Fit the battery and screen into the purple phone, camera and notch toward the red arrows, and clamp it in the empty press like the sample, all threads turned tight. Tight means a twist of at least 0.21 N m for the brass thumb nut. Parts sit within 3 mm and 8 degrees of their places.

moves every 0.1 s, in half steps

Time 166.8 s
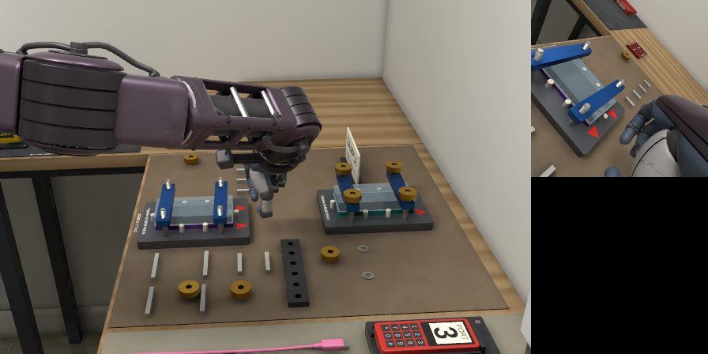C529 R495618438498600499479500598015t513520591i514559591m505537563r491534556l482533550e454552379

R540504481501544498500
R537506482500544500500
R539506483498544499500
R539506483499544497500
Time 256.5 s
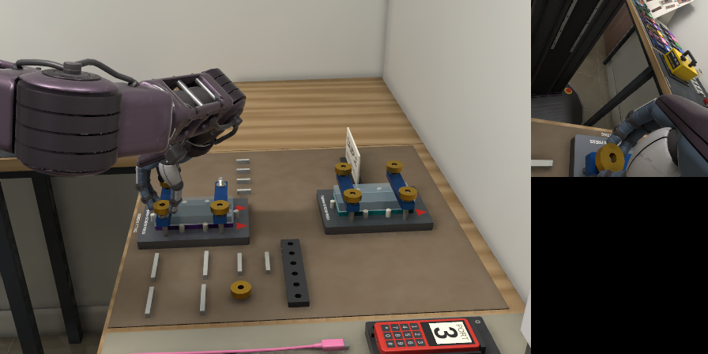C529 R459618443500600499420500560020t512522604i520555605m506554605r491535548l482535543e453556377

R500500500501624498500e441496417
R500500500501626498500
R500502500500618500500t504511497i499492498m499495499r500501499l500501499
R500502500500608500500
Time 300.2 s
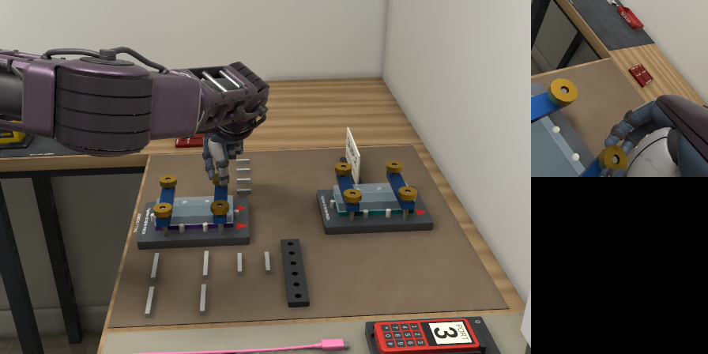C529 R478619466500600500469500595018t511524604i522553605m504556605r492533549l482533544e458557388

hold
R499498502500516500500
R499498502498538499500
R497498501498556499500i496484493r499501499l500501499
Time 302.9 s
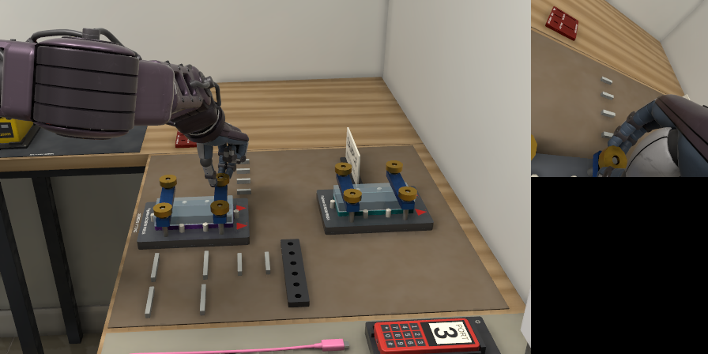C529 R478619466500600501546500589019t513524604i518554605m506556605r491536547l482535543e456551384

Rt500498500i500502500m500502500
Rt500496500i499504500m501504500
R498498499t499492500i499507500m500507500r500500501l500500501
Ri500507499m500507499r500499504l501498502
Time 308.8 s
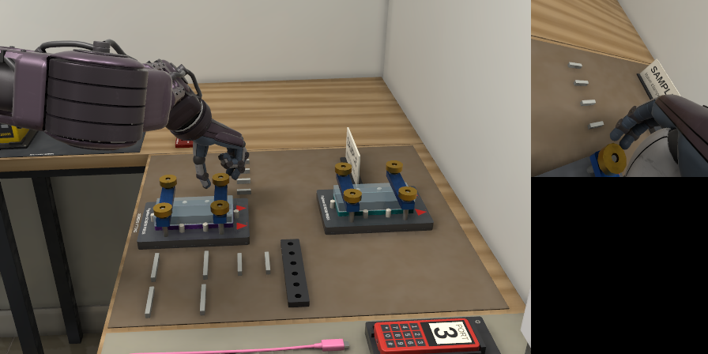C529 R478619466500600500577500564037t512514604i520564605m505564605r492534556l482533550e458554386

hold
R497498501500466500500m500499500
R497500501499434502500t501506500i499497500m500497499r500500499
R498498499499418502500t501500500i499500500m500499500r499500500
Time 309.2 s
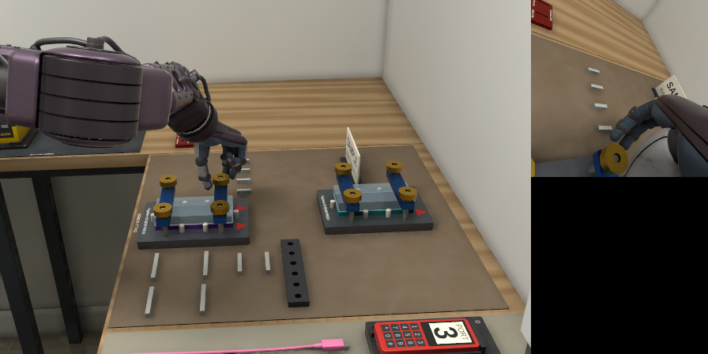C529 R478619466499600499557501582033t513517604i520563605m505563605r492534555l482533550e457553384

R500498500500420500500t500500501i500499500e499456506
R501496503501424498500t500498500e502472510
R503496504501426498500e503514504
R499496502500436500500
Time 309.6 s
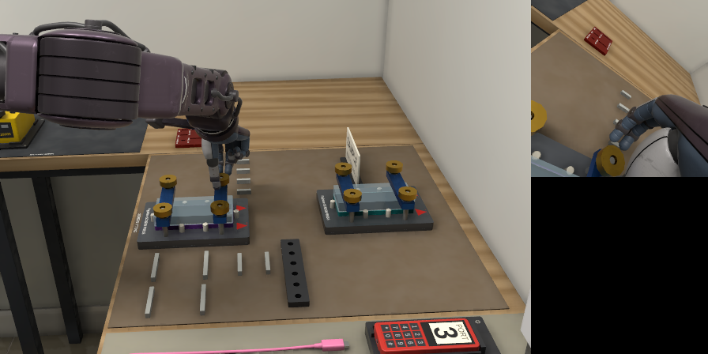C529 R478619466500600499511501599035t513515604i520563605m505563605r491534556l482533550e457549385

R496500498502460501500
hold
hold
Rt500505500i500495500m500495500
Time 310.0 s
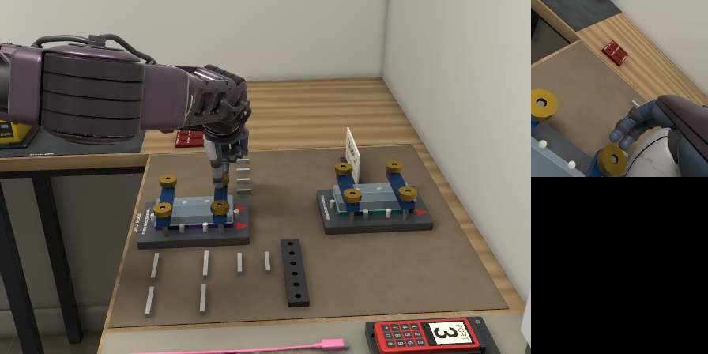C529 R478619466500600500500500600035t513515604i520563605m505563605r491534556l482533550e457553385

hold
Ri500495500m500495500
Rt500504500i500495500m500494500
Ri500495500m500495500
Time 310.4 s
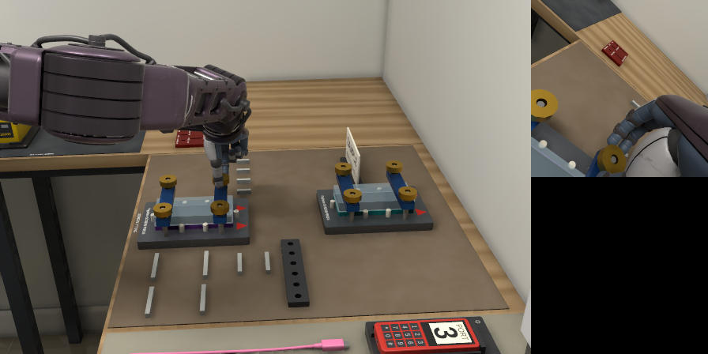C529 R478619466500600500500500600024t513520604i520557605m505558606r491534556l482533550e457553385

Rt500504500i500495500m500499499
Rt500502500i500498500m500497499
Rt501514496i499493498m499491497r500500498l500500499
Rt502523492i498489496m499487495l501500498
Rr501500497
R499500502498508499500i498488496m500486494l501501498
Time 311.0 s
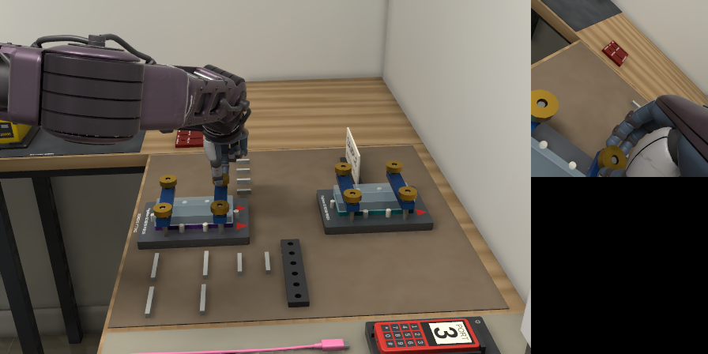C529 R478619466500600500500500600019t513523604i520554605m505556605r491533554l482533548e457553385

R499500502498528499500m500486495r500500498l501500498
R499500502498546499500t502524491i498487496m500485494r500500498l500500498
R497500501500556500500t503528489i498486495m499484493r500500498l500500498
R500500500500558500500t505530487i497486495m498482492r500500498l500500498
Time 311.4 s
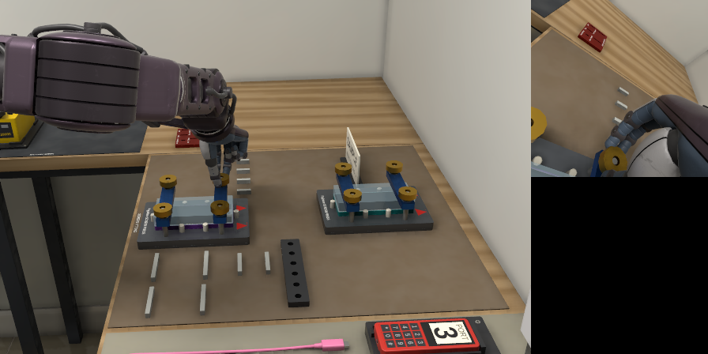C529 R478619466500600499528501596018t509523604i521551605m506556606r492533551l482533546e457550385

R500500500500560500500t508531487m498481492r500500498
R502500501500560500500m499480491r500500498l500501498
R502500501500560500500t511530487r500501498
R502498501500552500500
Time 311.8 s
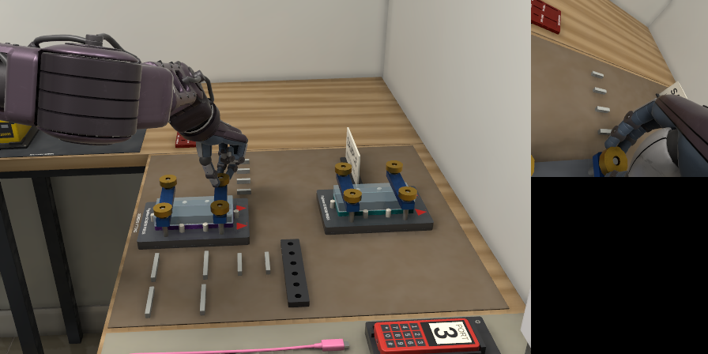C529 R478619466499600500562501579017t506524604i521552605m507556606r492534548l482534544e457552384

R502498501500532500500t514530486l500501499
R503498499500514500500
Rt515531486r499501499
hold
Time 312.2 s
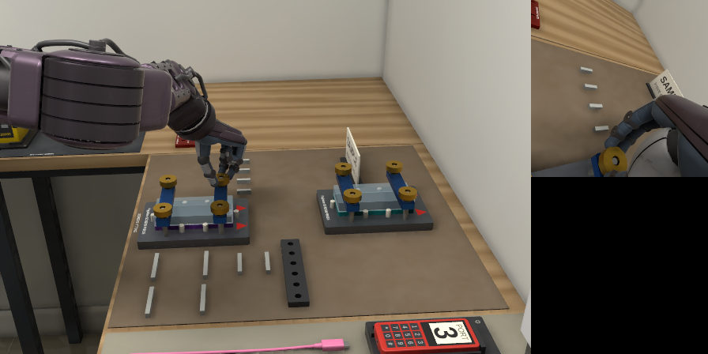C529 R478619466499600500569500573018t507524604i521552605m507556606r492535548l482535543e457554385

Rt513527489i497488495m498483492
Rt506512497i498495498m499493497
Rt499499500i500501500m500501500r501499501
Rt499497500i499503500m500503500
R500500500t500496500i500505500m500504500
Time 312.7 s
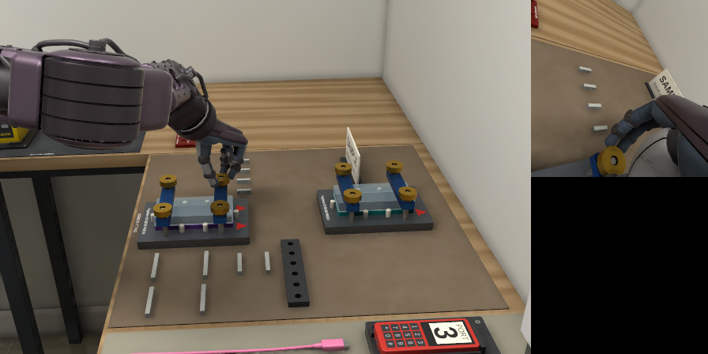C529 R478619466500600500569500572023t506521604i522555605m507558606r492534548l482535543e457554385

Rt503491500i500511500m500509500r500500503l500499503
Rt505493501i499511500m499506500r500499503
Ri498507500m499503499r500499503l501498503
Rt503499500i498501500r499500504l500499504
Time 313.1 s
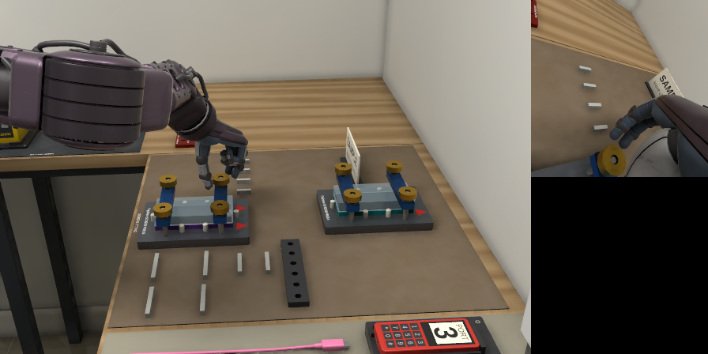C529 R478619466499600500569500572039t511514605i521565605m506565606r492533551l482534546e457554385

hold
Rt501501500r500501503l500500503
hold
Rm499499500r500500501
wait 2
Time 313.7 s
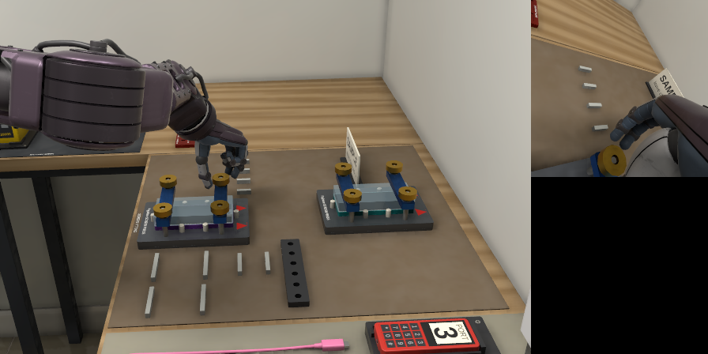C529 R478619466499600500569501572037t512515605i520564605m505564605r492534555l482533550e457554385

R497498501500474500500t501502500i500499500
R497498501500448500500t501501500m500499500
R498498499501430498500
R498498499501434498500
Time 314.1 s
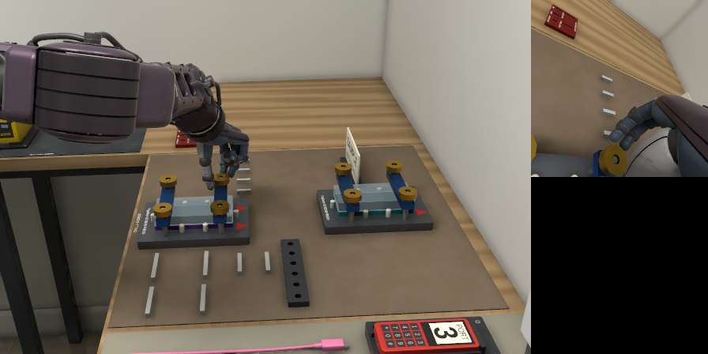C529 R478619466499600500542500591035t513516605i520563605m505563605r492534555l482533550e456552384

R499498502501456498500
R499498502
hold
Rt500505500i500495500m500496500
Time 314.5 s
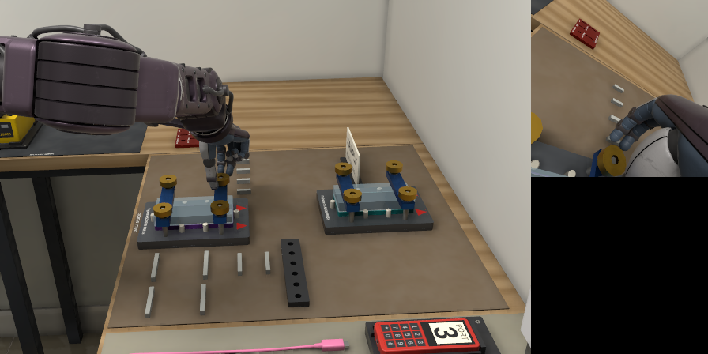C529 R478619466500600500529500596035t513516605i520563605m505563605r492534555l482533550e457550384

hold
Rt500505500i500495500m500495500
Rt500505500i500495500m500496500
Rt500504500i500495500m500496500
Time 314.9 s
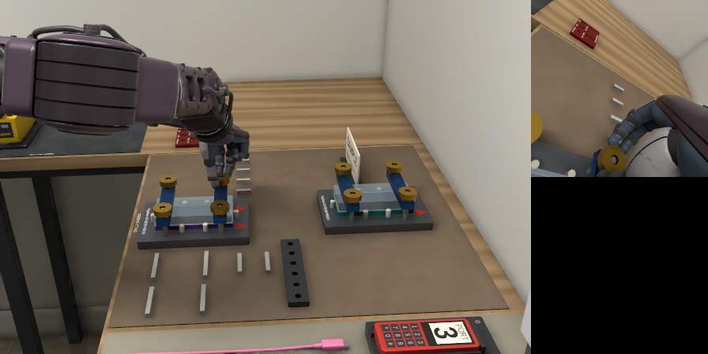C529 R478619466500600500529500596023t513521605i520556605m505558605r492534555l482533550e457550384

Rt500505500i500495500m500495500
Rt500505498i500497499m500498499
Rt501518494i499492497m500492497r500500498l500500499
Rt503529488i498487495m500487494l500500498
Rt503531486i498485494m500485493r500500497l501500498
R499498502500502500500i498485495m499484493l501501498
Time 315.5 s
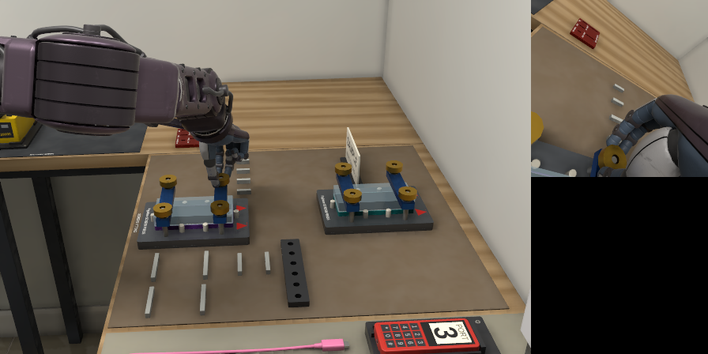C529 R478619466500600500529500596018t513524604i520554605m506556605r492534553l482533548e457550384

R499498502500520500500r500500498l501501498
R496498503500540500500r500500498l500500498
R498498504498554499500r500500498l500500498
R501498503498558499500
